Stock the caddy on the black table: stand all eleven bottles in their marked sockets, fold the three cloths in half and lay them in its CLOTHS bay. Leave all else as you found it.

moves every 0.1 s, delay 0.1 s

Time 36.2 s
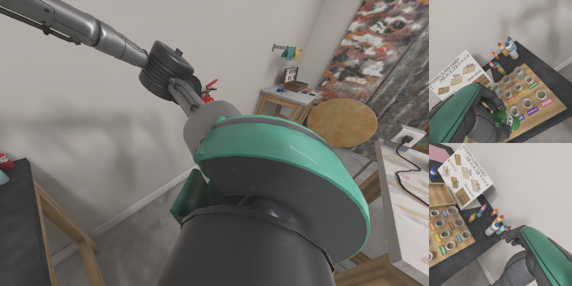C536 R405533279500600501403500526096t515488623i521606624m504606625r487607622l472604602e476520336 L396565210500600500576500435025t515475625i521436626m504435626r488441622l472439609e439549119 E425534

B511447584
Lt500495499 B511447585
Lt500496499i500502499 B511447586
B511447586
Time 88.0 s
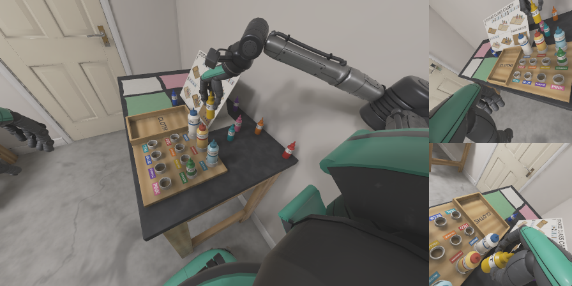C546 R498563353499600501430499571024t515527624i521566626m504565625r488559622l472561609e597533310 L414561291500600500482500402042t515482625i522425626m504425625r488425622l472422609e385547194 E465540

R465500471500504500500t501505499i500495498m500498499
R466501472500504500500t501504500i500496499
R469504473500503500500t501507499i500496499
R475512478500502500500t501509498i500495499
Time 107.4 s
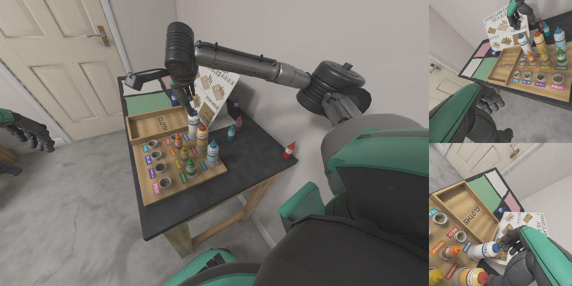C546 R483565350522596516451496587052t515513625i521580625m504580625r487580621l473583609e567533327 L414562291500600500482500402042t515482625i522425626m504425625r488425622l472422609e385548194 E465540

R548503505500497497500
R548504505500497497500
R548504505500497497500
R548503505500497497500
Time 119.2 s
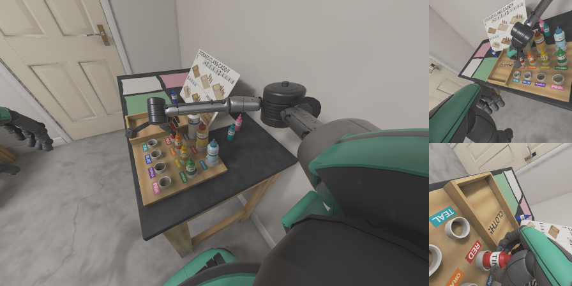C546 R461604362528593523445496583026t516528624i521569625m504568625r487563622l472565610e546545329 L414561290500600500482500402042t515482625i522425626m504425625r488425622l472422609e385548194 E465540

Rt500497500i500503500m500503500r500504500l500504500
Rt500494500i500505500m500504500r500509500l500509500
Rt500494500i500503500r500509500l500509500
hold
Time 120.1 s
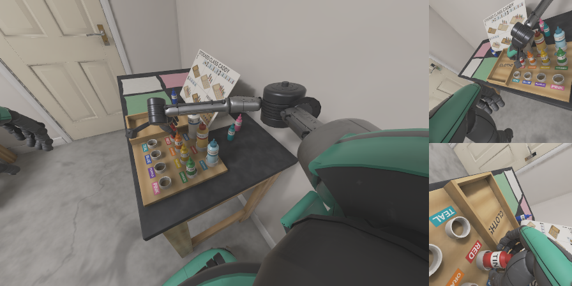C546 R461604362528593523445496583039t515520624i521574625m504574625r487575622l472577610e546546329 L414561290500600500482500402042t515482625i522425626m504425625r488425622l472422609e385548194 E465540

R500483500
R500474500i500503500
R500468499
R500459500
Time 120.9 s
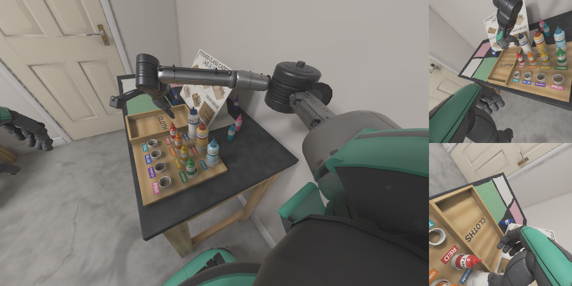C546 R461576362528593524445495583046t515516624i521578625m504578625r487579622l472580610e547535330 L414561290500600500482500402042t515482625i522425626m504425625r488425622l472422609e385547194 E465540

R513464500499501501500
R524477500498502502500
R534486501497504504500
R542495502496505505500
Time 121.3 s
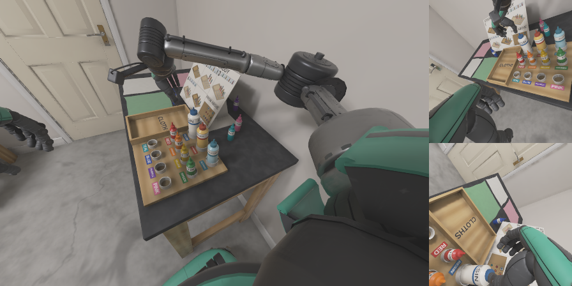C546 R468564362526594522447496584046t515516624i521578625m504578625r487579622l472580610e552530329 L414561291500600500482500402042t515482625i522425626m504425625r488425622l472422609e385548194 E465540

R547500502495504506500
R549502501495504506500
R550502501496505505500
R549501501496505505500
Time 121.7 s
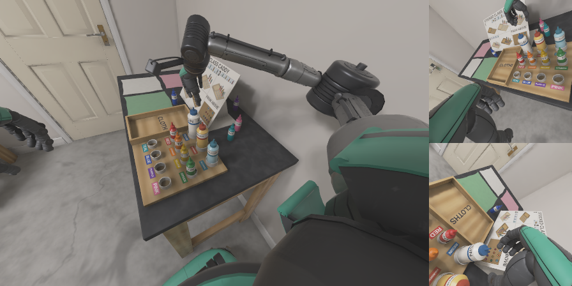C546 R488564363519597514453497588046t515516624i521578625m504578625r487579622l472580610e572532325 L414561291500600500482500402042t515482625i522425626m504425625r488425622l472422609e385548194 E465540

R549502501496504505500
R548503503496504505500
R546505505496505505500
R543509510496505505500
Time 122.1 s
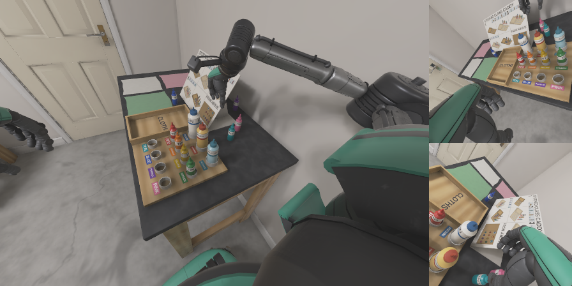C546 R509565364512599508459498591046t515516624i521578625m504578625r487579622l472580610e592533315 L414561291500600500482500402042t515482625i522425626m504425625r488425622l472422609e385548194 E465540

R540513515497505504500
R537519521498505504500
R534522525499505504500
R532524527499505504500
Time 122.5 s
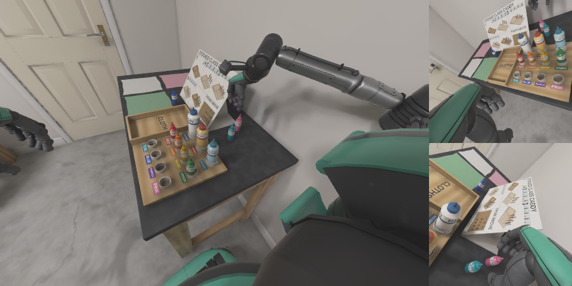C546 R525572371506600503466500594046t515516624i521578625m504578625r487579622l472580610e603533304 L414561291500600500482500402042t515482625i522425626m504425625r488425622l472422609e385548194 E465540

R531524528499504504500
R528524528499504504500
R523525528500505504500
R508527528500503502500
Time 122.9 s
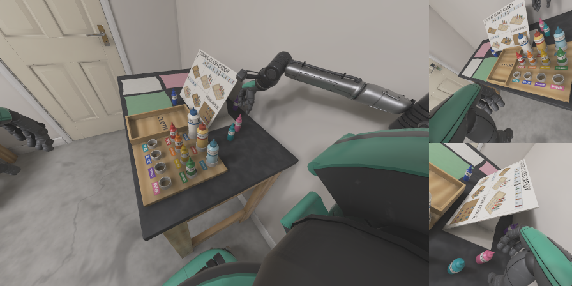C546 R537582384500600500472500596046t515516624i521578625m504578625r487579622l472580610e606533300 L414561291500600500482500402042t515482625i522425626m504425625r488425622l472422609e385548194 E465540

R493529526
R489534517
R494536508
R498533502
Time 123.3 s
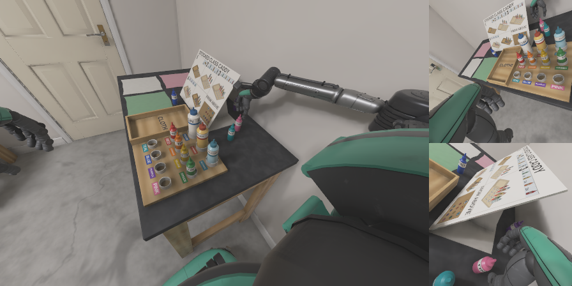C546 R536596393498600500474500596046t515516624i521578625m504578625r487579622l472580610e601536306 L414561291500600500482500402042t515482625i522425626m504425625r488425622l472422609e385548194 E465540

R499527499
R500518499
R500511500
R499505500
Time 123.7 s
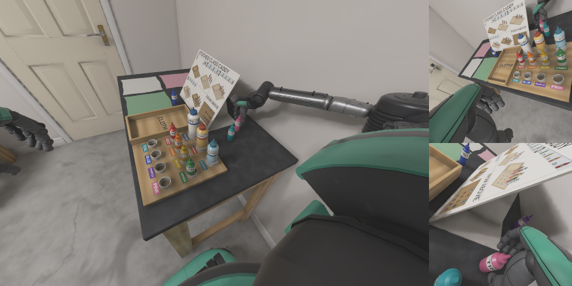C546 R536606393498600500474500597046t515516624i521578625m504578625r487579622l472580610e600538308 L414561291500600500482500402042t515482625i522425626m504425625r488425622l472422609e385548194 E465540

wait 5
R500499500
hold
hold
R500499500
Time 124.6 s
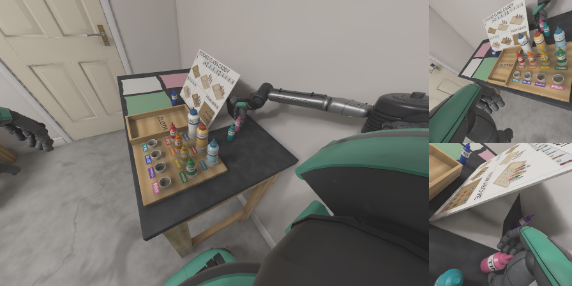C546 R535607393498600500474499597046t515516624i521578625m504578625r487579622l472580610e599538308 L414561291500600500482500402042t515482625i522425626m504425625r488425622l472422609e385548194 E465540

hold
Rt500503500i500498500m500498500r500497500l500499500
Rt500509500i500492500m500492500r500492500l500493500
Rt500512500i500488500m500488500r500488500l500490500
Rt500501500i500499500m500501500r500495500l500494500
Rt500505499i500498499m500500499r500495500l500494500
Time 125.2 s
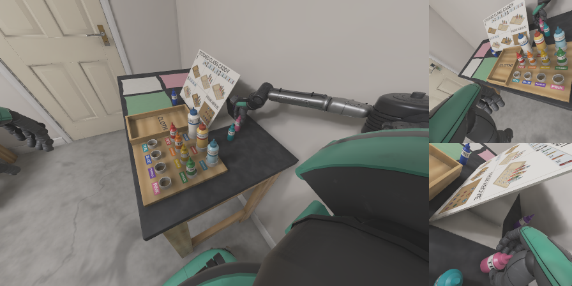C546 R535607393498600500474499597031t515524624i521570625m504570625r487571622l472574610e599538308 L414561291500600500482500402042t515482625i522425626m504425625r488425622l472422609e385548194 E465540

Rt500510498i500495499m500498499r500497500
Rt501514497i500492499m500494499
Rr500498500l500498500
Ri499492498m500497500r500498500l500498500
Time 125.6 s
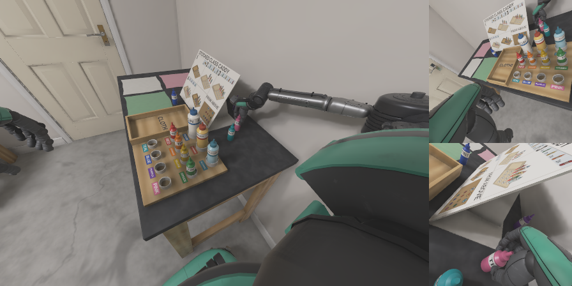C546 R535607393498600500474499597024t515529623i521569625m504568624r487566622l472568610e599538308 L414561291500600500482500402042t515482625i522425626m504425625r488425622l472422609e385548194 E465540

Ri499491498
Rt501510498
Rm500497499r500499500l501499500
hold
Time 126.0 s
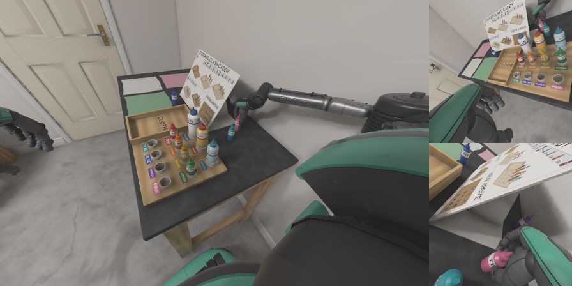C546 R535607393498600500474499597024t515529623i521568625m504567625r487564622l472566610e599538308 L414561291500600500482500402042t515482625i522425626m504425625r488425622l472422609e385548194 E465540

R501499500
R502495498t501512497i500491498r500499500l500499500
R504489496
R506481493
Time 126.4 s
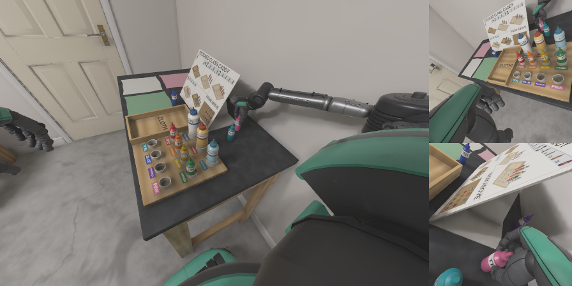C546 R536606393498600500474500597023t515529624i521568625m504567625r487563622l473565610e600538308 L414561291500600500482500402042t515482625i522425626m504425625r488425622l472422609e385548194 E465540

R507475489t501507499i500493499m500498500
R506470482
R503468475501499500500t501508498
R498468470t501510497i499492498
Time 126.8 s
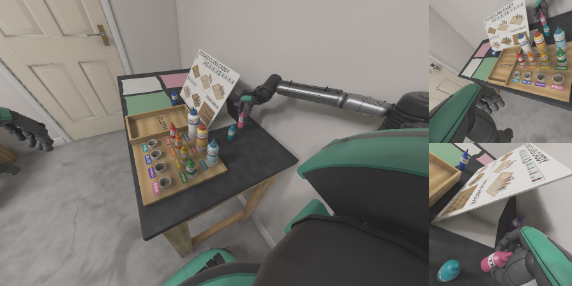C546 R538596388498600500474499597024t515529624i522568626m504567625r487563622l473565610e604535303 L414561291500600500482500402042t515482625i522425626m504425625r488425622l472422609e385548194 E465540

R493470466501499500500t501511497
R491472464501499500500t501512497i499490498m500496499r500498500l500498500
R491473464501499500500
R490472464501499501500
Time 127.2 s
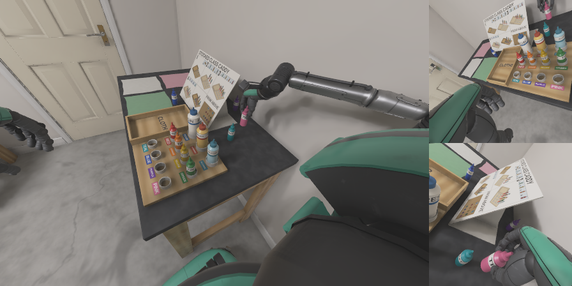C546 R537583374499600503472497596023t515529624i521568626m504567625r487562622l473564610e611531294 L414561291500600500482500402042t515482625i522425626m504425625r488425622l472422609e385548194 E465540

R487474465501499501500
R482477467501498500500t501510498i500492498m501498500
R476480469500497500500t501509498i500493498
R470483471t501508498i500494498
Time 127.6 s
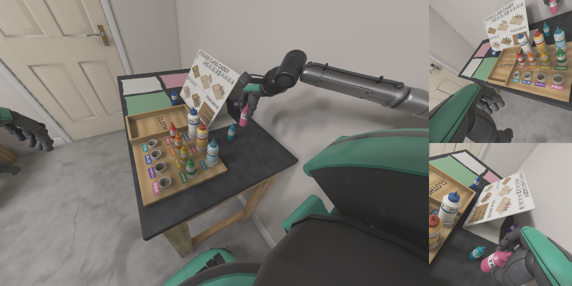C546 R532572359498600506471494595023t515529624i521568626m504566625r487561622l473563610e613529288 L414561291500600500482500402042t515482625i522425626m504425625r488425622l472422609e385548195 E465540

R466485473499497500500t501507498m500498499
R465486473500497500500t501506499i499495499
R464487473500497500500
R464490473499497500500t501509498i499494499
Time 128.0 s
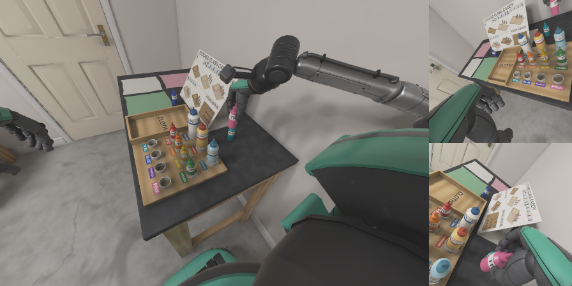C546 R518566346498600505467494594024t515528624i521568625m504566625r487561622l473563610e609530296 L414561291500600500482500402042t515482625i522425626m504425625r488425622l472422609e385548194 E465540

R464494473499497500500
R464499473500496501500t501508498
R463503474500496500500t501507498e469504531
R463506474499496500500i500494499m500499500
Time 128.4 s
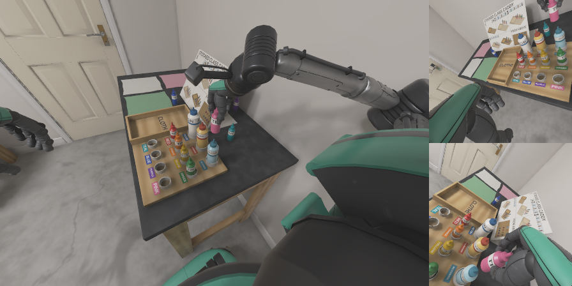C546 R503563334497600505462494592024t515528624i521568626m504566625r487561622l473563610e598534309 L414561291500600500482500402042t515482625i522425626m504425625r488425622l472422609e385548194 E465540

R463507473500496500500t501506499i500495499
R464510472500496500500t501507498i500494498
R465509472500496500500
R466511473500496500500e455505519
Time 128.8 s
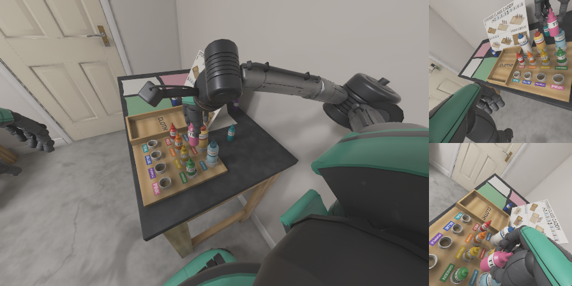C546 R487567323497600505457495590024t516528624i521568626m504567626r487561622l473563610e581537322 L414562291500600500482500402042t515482625i522425626m504425625r488425622l472422609e385548194 E465540

R467515475500496501500t501510498i499493499m500498499
R469521479500497501500t501513497i499491498m500497499
R471527483500497500500t501514497
R475533486t501512497
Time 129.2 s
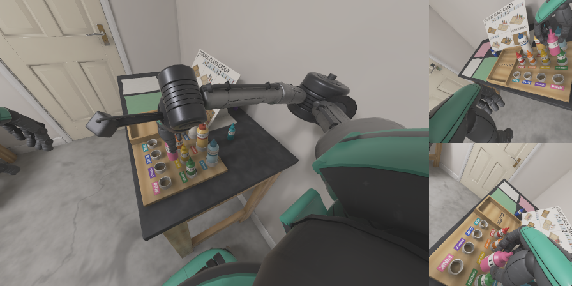C546 R474573312497600504452495588023t516529624i521568626m504566625r487561622l473563610e562540328 L414561290500600500482500402042t515482625i522425626m504425625r488425622l472422609e385547194 E465540

R480536489500498500500t500510497i500492498
R488535494t500509498i500493498e489513499
R495531497t500507498m500498499
R499523499
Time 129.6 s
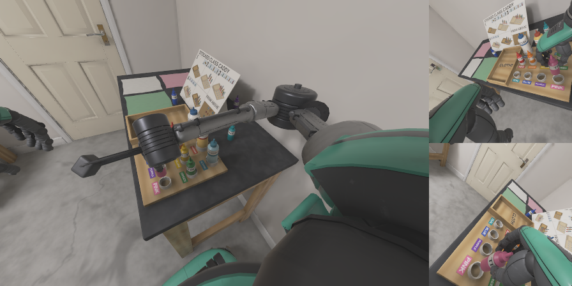C546 R465588307497600504450495586023t515529624i521568626m504566625r487561622l473563610e552547328 L414561290500600500482500402042t515482625i522425626m504425625r488425622l472422609e385548194 E465540

R501516500t500506499i500494499
R501507500i500495499m501499500
Rt501508498
hold
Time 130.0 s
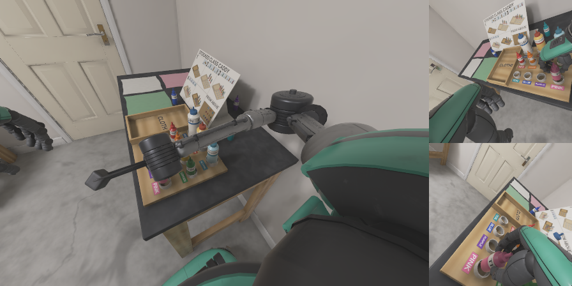C546 R464595306497600504450495586024t515528625i521567626m504566625r487561622l473563610e552550328 L414561290500600500482500402042t515482625i522425626m504425625r488425622l472422609e385547194 E465540

Rt501507499i499495499
R501500500t501506499
R501503500500500499500
R501505499500500497500t501506499
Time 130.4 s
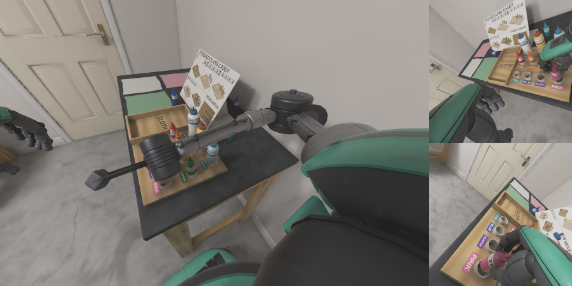C546 R465595306497600504450495586024t515528625i521568626m504567625r487561622l473563610e552550328 L414561290500600500482500402042t515482625i522425626m504425625r488425622l472422609e385547194 E465540

R501505499t500505499i500495499
R500504499i500496499
R500506500t500505499
R501507500
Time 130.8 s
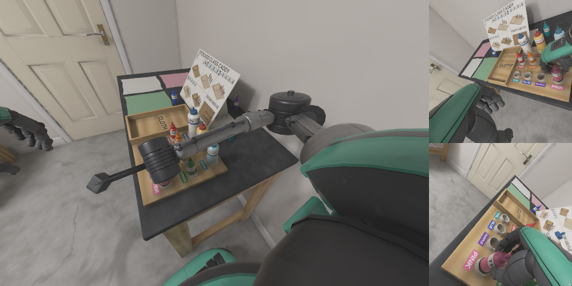C546 R465597306500600504450496586024t515528625i521568626m504567625r487561622l473563610e552551328 L414561290500600500482500402042t515482625i522425626m504425625r488425622l472422609e385547194 E465540

R501508500
R500507500t501505499
R500506500
R500505500
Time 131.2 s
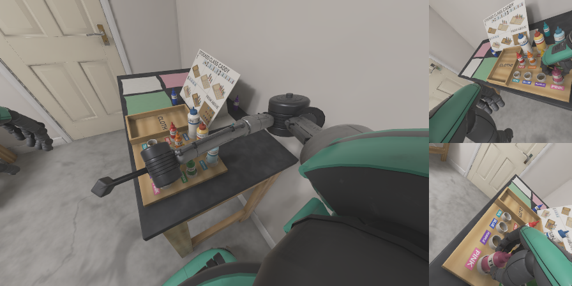C546 R465601306499600504450496586024t515528625i521568626m504567625r487561622l473563610e552552327 L414561290500600500482500402042t515482625i522425626m504425625r488425622l472422609e385547194 E465540

R500503500
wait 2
Rt500503500i500498500m500499500
Rt500499500i500499500m500499500
Ri500501500m500501500r500501500l500501500
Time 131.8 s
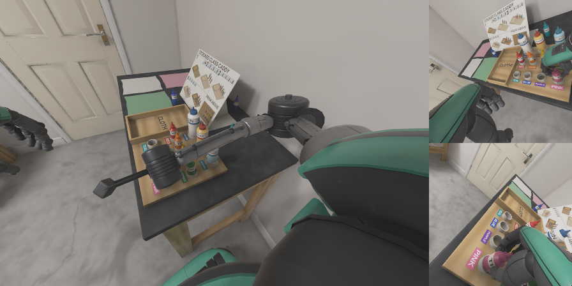C546 R465602306499600504450496586025t515527625i521568626m504567626r487561622l473563610e552553327 L414561290500600500482500402042t515482625i522425626m504425625r488425622l472422609e385548194 E465540

Rt500498500i500502500m500502500r500502500l500502500
Rt500498500i500503500m500503500r500503500l500503500
Rt500497500i500503500m500503500r500504500l500504500
Rt500492500i500507500m500507500r500512500l500512500
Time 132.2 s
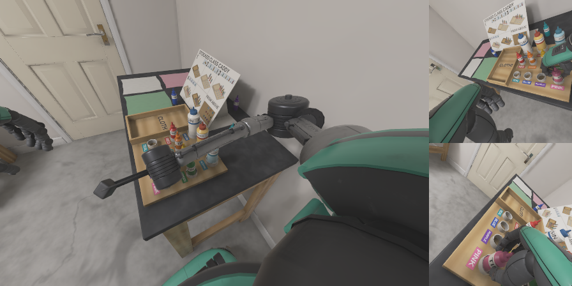C546 R465602306499600504450496586030t515525625i521571626m504569626r487563622l472565610e552553327 L414561290500600500482500402042t515482625i522425626m504425625r488425622l472422609e385548194 E465540

Ri500504500r500512500
Rl500508499
Rt500499500
hold
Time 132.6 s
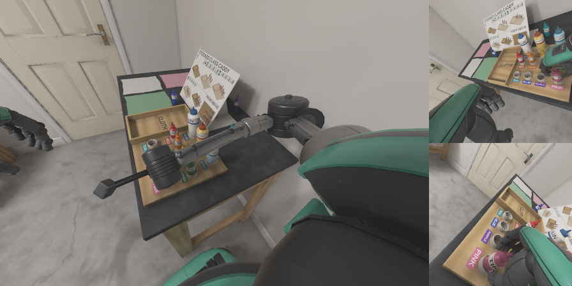C546 R465602306499600504450496586042t515518625i521575626m504575626r487575622l472577609e552553327 L414561290500600500482500402042t515482625i522425626m504425625r488425622l472422609e385547194 E465540

hold
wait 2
R500492500t500497500i500503500m500503500r500504500l500504500
R500483500
R500474500e498487503
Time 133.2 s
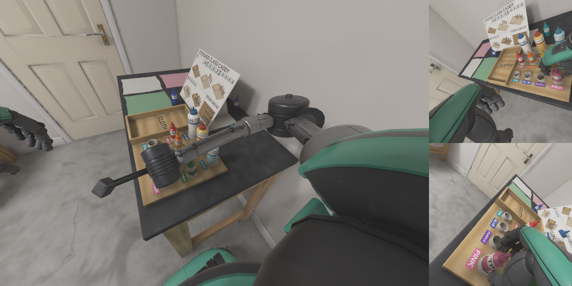C546 R465600306499600504450496586045t515517625i521577626m504577626r487578622l472580609e552552327 L414561290500600500482500402042t515482625i522425626m504425625r488425622l472422609e385547194 E465540

R500468500e497483503
R501460500
R503457502
R509462507
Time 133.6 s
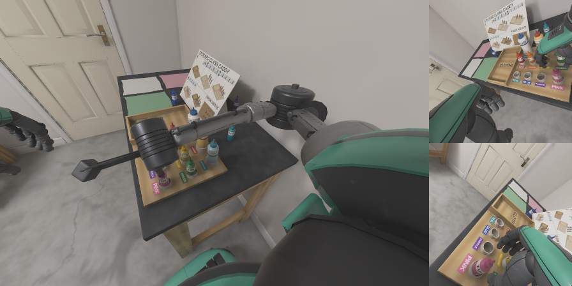C546 R465586307499600504450496586048t515515625i521578626m504578626r487579622l472581609e551547329 L414561291500600500482500402042t515482625i522425626m504425625r488425622l472422609e385548194 E465540

R517469512499501500500
R526479518499502500500
R533487524499503500500
R537491527499503499500e552490488
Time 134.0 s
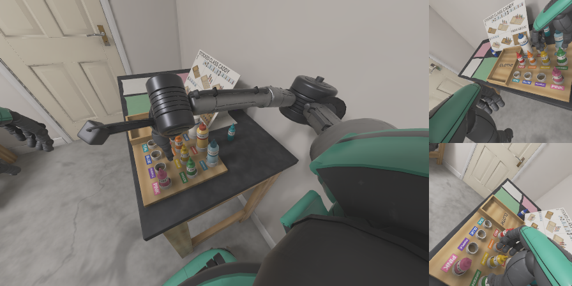C546 R474574313499600504451497587048t515515625i521578626m504578626r487580622l472581609e560541328 L414561291500600500482500402042t515482625i522425626m504425625r488425622l472422609e385548194 E465540

R539493528498503499500
R539493528
R539494529499503500500
R538494529499503500500
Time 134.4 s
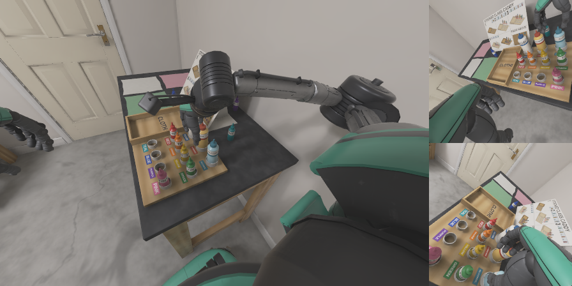C546 R490571325500600502455499589048t515515625i521578626m504578626r487580622l472581609e582537321 L414561291500600500482500402042t515482625i522425626m504425625r488425622l472422609e385548194 E465540

R537496530499503500500
R535500532
R532504534500501500500
R529508537500501500500
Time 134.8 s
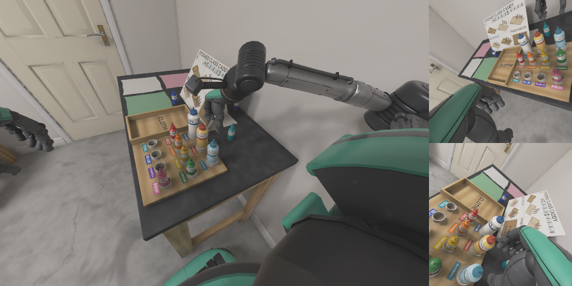C546 R505570339500600501458499591048t515515625i521578626m504578626r487580622l472581609e599534309 L414561291500600500482500402042t515482625i522425626m504425625r488425622l472422609e385548194 E465540

R527511538
R526512539500501500500
R526511539500502501500
R526512538
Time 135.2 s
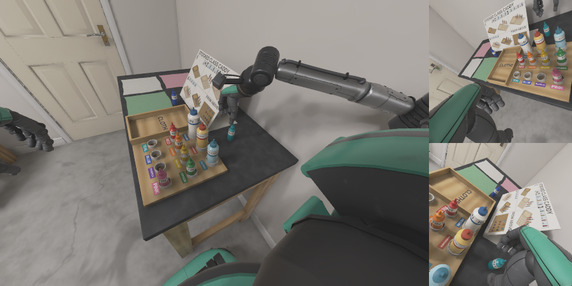C546 R516575356500600500459500591048t515515625i521578626m504578626r487580622l472581609e606532301 L414561291500600500482500402042t515482625i522425626m504425625r488425622l472422609e385548194 E465540

R524514536
R519521531501501500500
R511529524
R504538515
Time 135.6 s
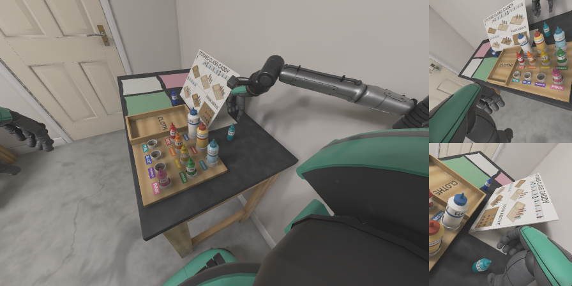C546 R525583371499600500461500592048t515515625i521578626m504578626r487580622l472581609e607532300 L414561291500600500482500402042t515482625i522425626m504425625r488425622l472422609e385548194 E465540

R499544508
R498542504
R499535501501500500500
R500526499
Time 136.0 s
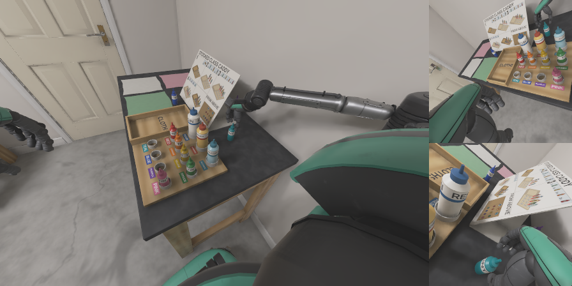C546 R525600374499600500461500592048t515515625i521578626m504578626r487580622l472581609e604535303 L414561291500600500482500402042t515482625i522425626m504425625r488425622l472422609e385548194 E465540

R501518500
R500509500
hold
hold
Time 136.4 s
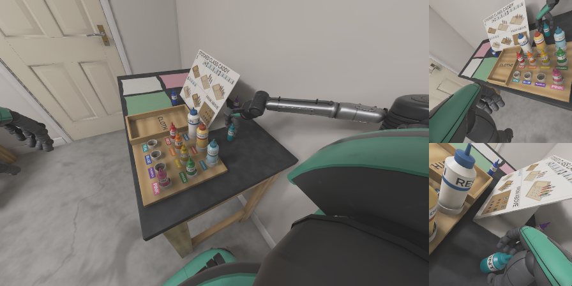C546 R525607374499600500461499592048t515515625i521578626m504578626r487580622l472581609e603536304 L414561291500600500482500402042t515482625i522425626m504425625r488425622l472422609e385548194 E465540

hold
Rt500504500i500496500m500496500r500497500l500496500
Rt500510500i500491500m500491500r500492500l500490500
Rt500513500i500488500m500487500r500488500l500487500
Rt500506499i500496499m500498499r500492500l500493500
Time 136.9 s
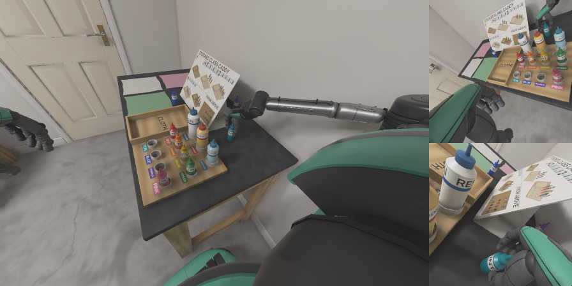C546 R525607374499600501461499592035t515522625i521572626m504572626r487574622l472574609e603537304 L414561291500600500482500402042t515482625i522425626m504425625r488425622l472422609e385548194 E465540

Rt501511497i499494498m500497498r500494500l500496500
Rt501515496i499491498m500496499r500494500l500495500
Rt500509498i500493499m500496500
Ri500493499
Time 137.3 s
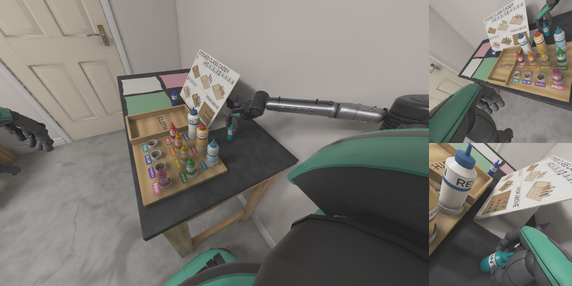C546 R525607374499600501461499592024t515529624i521568625m504568625r487564622l472566609e603536304 L414561291500600500482500402042t515482625i522425626m504425625r488425622l472422609e385548194 E465540

Rt501508498
Rt501509498r500499500
hold
R500499500t501510498i500492498m500497499r500499500l500499500
R501494499t501511497
R501488498m500496499
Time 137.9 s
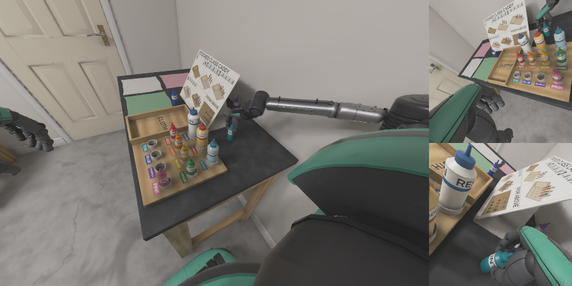C546 R525607374499600501461499592024t515529624i521567626m504567625r487562622l472564609e603536304 L414561291500600500482500402042t515482625i522425626m504425625r488425622l472422609e385548194 E465540

R501479497
R501472496
R501464495
R501458495t501512497i499491498
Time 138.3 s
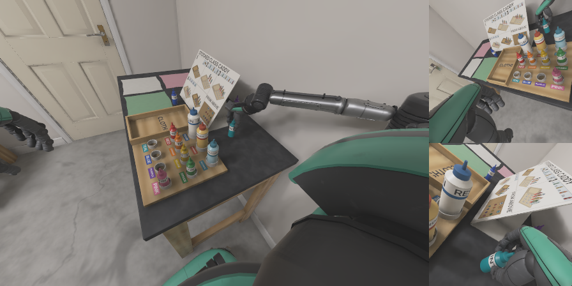C546 R525599373499600501461499592023t515529624i522567626m504567625r487562622l472563609e605534302 L414561291500600500482500402042t515482625i522425626m504425625r488425622l472422609e385548194 E465540

R497457493
R492460491
R484464489501499500500t501511497i499492498
R477467488502499500500
